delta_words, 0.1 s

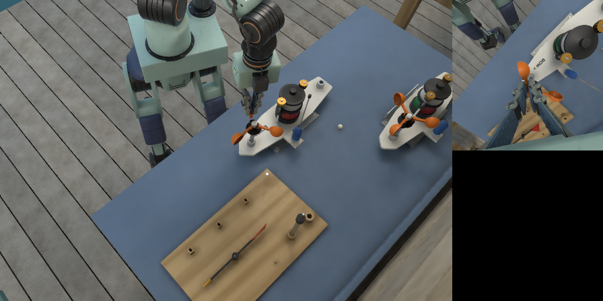R 66 797 552, -1 100 -1, 97 2 22, 7. Base. Camera 1004, 0 88 47, 100 0 0

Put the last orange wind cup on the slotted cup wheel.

R right 5 down 9 near 2 tipright 1 close 7 B500500500
